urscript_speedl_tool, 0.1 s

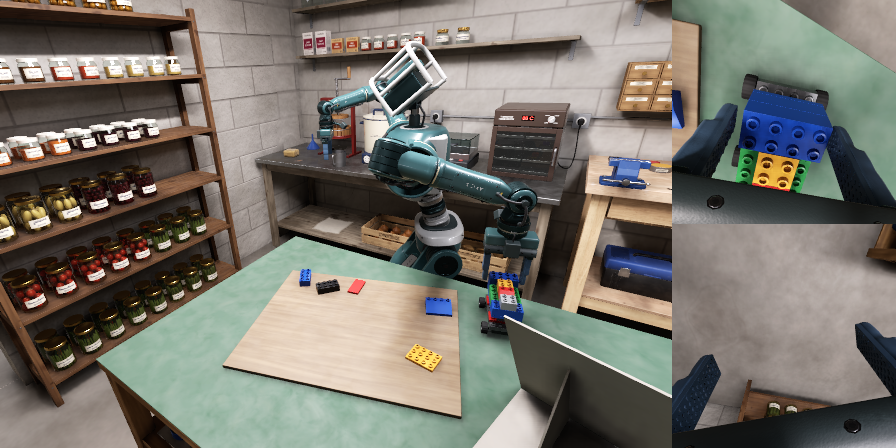R -55 379 1633, 0 100 0, -13 0 -99, 110. L 393 497 736, -1 100 0, 95 1 -31, 73. Base. Camera 597, -2 41 91, 100 5 0

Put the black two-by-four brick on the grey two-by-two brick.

speedl(in_tool([0.000, 0.000, 0.000, 0.00, 0.00, 0.00]), a=5) # right
rq_move(0) # right
speedl(in_tool([-0.002, -0.003, -0.070, 0.00, 0.00, 0.00]), a=5) # left
rq_move(85) # left
set_base([0.000, 0.000, 0.00])
